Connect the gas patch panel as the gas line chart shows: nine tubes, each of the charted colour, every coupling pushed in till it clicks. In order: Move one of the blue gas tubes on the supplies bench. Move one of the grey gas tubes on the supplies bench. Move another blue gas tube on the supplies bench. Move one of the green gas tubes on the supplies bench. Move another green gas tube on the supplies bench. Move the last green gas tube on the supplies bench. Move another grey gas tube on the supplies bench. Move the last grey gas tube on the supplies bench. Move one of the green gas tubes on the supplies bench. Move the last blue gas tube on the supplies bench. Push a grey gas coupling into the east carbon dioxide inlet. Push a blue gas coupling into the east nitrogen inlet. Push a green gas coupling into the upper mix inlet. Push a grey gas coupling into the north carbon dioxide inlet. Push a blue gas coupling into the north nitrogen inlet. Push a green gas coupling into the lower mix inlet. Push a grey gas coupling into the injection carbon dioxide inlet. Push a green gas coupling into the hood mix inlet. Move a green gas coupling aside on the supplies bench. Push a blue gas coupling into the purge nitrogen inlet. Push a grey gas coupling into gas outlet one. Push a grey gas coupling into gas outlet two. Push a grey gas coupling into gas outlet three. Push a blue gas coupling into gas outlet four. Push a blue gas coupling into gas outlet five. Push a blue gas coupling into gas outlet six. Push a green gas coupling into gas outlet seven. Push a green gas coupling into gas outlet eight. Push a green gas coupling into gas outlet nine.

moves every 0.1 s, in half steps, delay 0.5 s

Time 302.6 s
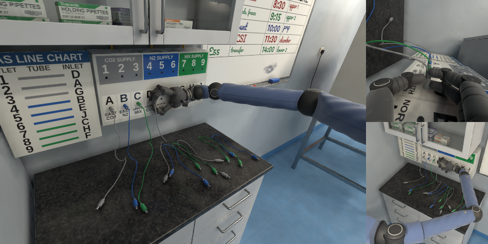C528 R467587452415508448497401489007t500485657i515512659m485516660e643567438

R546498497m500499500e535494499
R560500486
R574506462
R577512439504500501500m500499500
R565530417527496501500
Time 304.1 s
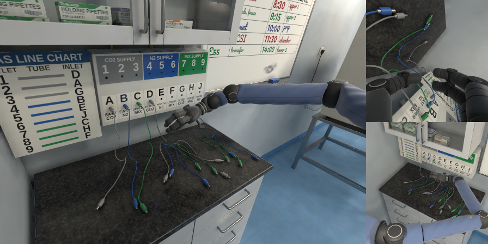C528 R487611424425546453510437423022t500477659i515521660m485522660e661552437

R513538485565432477500e385408487
R519528492560430473500
R523520493555428468500
R526510497547432468500
R524500499536440468500
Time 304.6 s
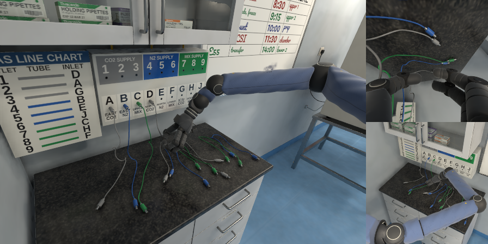C528 R487628418451580465551494414022t500477659i515522660m485522660e638535438

R521496502525454474500
R514494499516466480500e432484479
R510496498510480488500e462504492
Re477508497
R499496496502500498500
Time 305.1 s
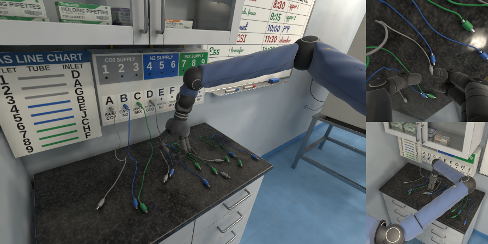C528 R495634419487598486592507461022t500477659i515521660m485522660e611514430

hold
R499498496
R510516500
R521538504
R531564510
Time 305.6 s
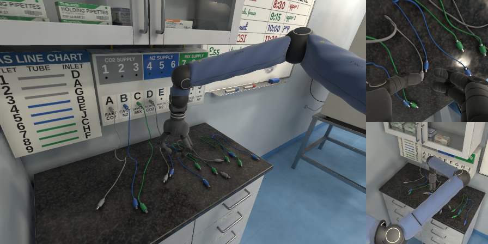C528 R497634420498600493597500477022t500477659i515522660m485522660e603511428

R529582514
R512582520
R489568525
R480546522
R491534516e477524499
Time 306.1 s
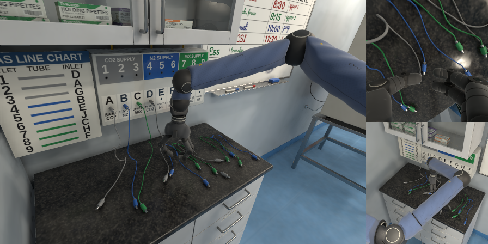C528 R501644421498600493597500477022t500477659i515522660m485522660e604515429

R501522506e490516500
R506514499e496512501
R502506498
R492500502
R486498501
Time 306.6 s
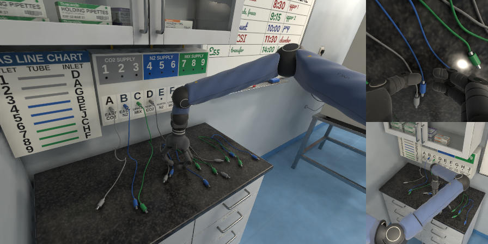C528 R500658427499600493597499477022t500477659i515521660m485522660e601525430

R484498501
R486496501
R492496500
R496496493
R499496484
